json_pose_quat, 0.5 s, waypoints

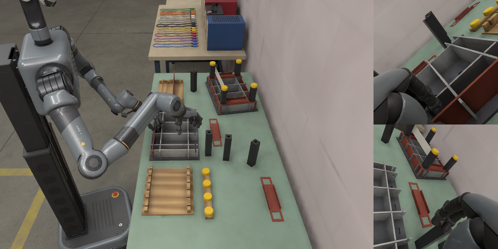R 542 -239 218, 1 1 -100, 89 45 1, 68, tips 17 4 124, 27 89 125, 6 89 124, -16 89 121. L 441 -10 53, 18 -9 -98, -88 44 -20, 7, tips 17 -34 123, 24 -58 125, 6 -57 125, -13 -55 121. Base. Camera 239 -1153 1044, 24 73 -64, 95 -32 -1
{"right": {"position": [0.542, -0.239, 0.218], "rotation": [0.001, 0.523, 0.853, 0.004], "gripper": 0.068, "thumb": [0.017, 0.004, 0.124], "index": [0.027, 0.089, 0.125], "middle": [0.006, 0.089, 0.124], "ring": [-0.016, 0.089, 0.121]}, "left": {"position": [0.441, -0.010, 0.053], "rotation": [0.053, -0.523, 0.847, -0.083], "gripper": 0.007, "thumb": [0.017, -0.034, 0.123], "index": [0.024, -0.058, 0.125], "middle": [0.006, -0.057, 0.125], "ring": [-0.013, -0.055, 0.121]}, "base": [0.000, 0.000, 0.000]}

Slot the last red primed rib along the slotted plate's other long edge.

{"right": {"position": [0.541, -0.239, 0.219], "index": [0.027, 0.088, 0.125], "ring": [-0.017, 0.089, 0.121]}, "left": {"position": [0.463, 0.026, 0.097], "rotation": [0.048, -0.527, 0.845, -0.076], "gripper": 0.030, "thumb": [0.017, -0.024, 0.123], "index": [0.025, -0.071, 0.124], "middle": [0.006, -0.070, 0.125], "ring": [-0.014, -0.070, 0.121]}}
